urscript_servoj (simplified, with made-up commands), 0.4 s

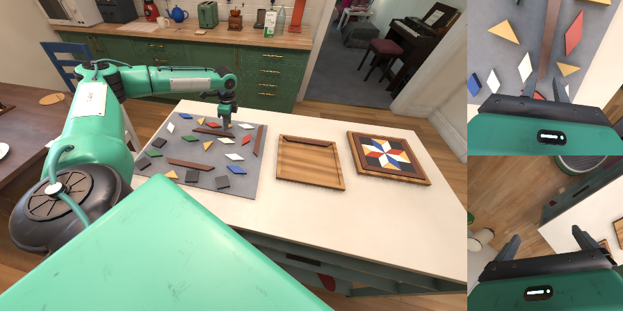R joints -6 119 13 111 119 -84 25, 458 -459 309, 0 0 -100, 0 100 0, 110. L joints 89 65 -99 94 89 -80 -38, 589 447 73, 0 0 -100, 91 40 0, 33. Torso joints 641. Base. Head 38 49. Camera 116 47 579, 51 40 -76, 61 -79 0
right: servoj([-0.1112, 2.0763, 0.2198, 1.9418, 2.0728, -1.4702, 0.4309])
right: rq_move(0)
left: servoj([1.5618, 1.1385, -1.7347, 1.6364, 1.5545, -1.3923, -0.6555])
left: rq_move(178)
set_torso([0.641])
set_base([0.000, 0.000, 0.0000])
set_head([0.6551, 0.8608])

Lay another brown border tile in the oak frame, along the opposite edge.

right: servoj([-0.1146, 2.0774, 0.2206, 1.9404, 2.0724, -1.4686, 0.4304])
left: servoj([1.5532, 1.2774, -1.7556, 1.6451, 1.5500, -1.3667, -0.7847])
set_base([0.000, 0.000, -0.0004])
set_head([0.6538, 0.8604])
